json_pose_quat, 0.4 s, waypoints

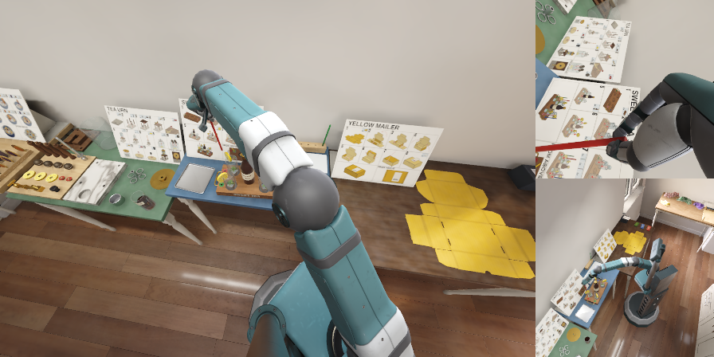R 225 754 357, 39 16 -91, -27 96 5, 0, tips 15 37 124, 16 55 126, 7 45 64. Base. Head 44 57. Camera -11 222 792, 38 38 -84, 70 -71 0
{"arm": {"position": [0.225, 0.754, 0.357], "rotation": [0.209, -0.129, 0.968, 0.054], "gripper": 0.000, "thumb": [0.015, 0.037, 0.124], "index": [0.016, 0.055, 0.126], "middle": [0.007, 0.045, 0.064]}, "base": [0.000, 0.000, 0.000], "head": [0.775, 1.003]}

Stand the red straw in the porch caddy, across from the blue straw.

{"arm": {"position": [0.196, 0.768, 0.267], "rotation": [0.208, -0.132, 0.967, 0.056], "thumb": [0.016, 0.047, 0.120], "index": [0.018, 0.045, 0.121]}, "head": [0.762, 1.003]}
